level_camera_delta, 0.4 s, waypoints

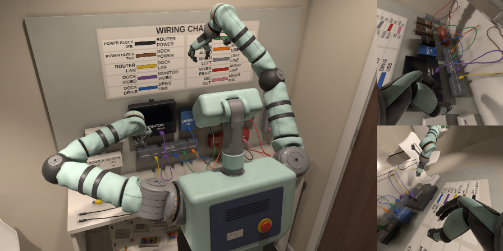R 52 301 1118, 13 84 53, -98 19 -6, 31, tips 13 17 105, 17 61 105, 4 61 105. L -200 630 1001, -41 86 30, -57 1 -82, 15, tips 13 -20 104, 12 -59 105, 5 -37 62. Base. Camera 921, 0 48 88, 100 -1 0

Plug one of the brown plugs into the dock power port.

R500500501500500500500t500499499i500500500 L500500501500500500507t500507502i500491501m500501499 B500500500
